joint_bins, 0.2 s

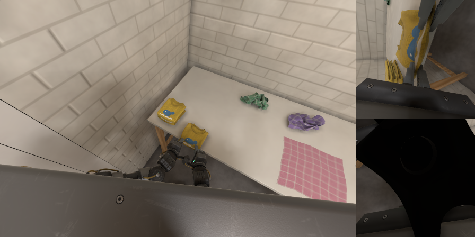R joints -12 3 -46 84 39 -9 -69, 414 -73 815, 89 9 -44, 45 -21 87, 8. L joints 10 14 -75 81 38 -26 -65, 454 16 815, 80 -33 -50, -45 21 -87, 9. Torso joints 915. Base. Head 6 57. Camera 119 7 1598, 54 5 -84, 10 -99 0

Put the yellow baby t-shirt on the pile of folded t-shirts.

127 131 129 142 127 115 124 10 133 130 124 139 129 114 126 19 128 128 128 128 128 128
